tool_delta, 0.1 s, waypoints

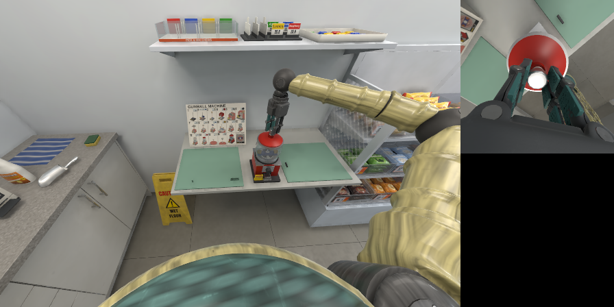R 213 446 640, 0 100 0, 54 0 -84, 31. Base. Head -14 44. Camera 763, 0 70 72, 100 0 0

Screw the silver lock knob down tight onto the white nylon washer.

R501500500500500499510 E501500
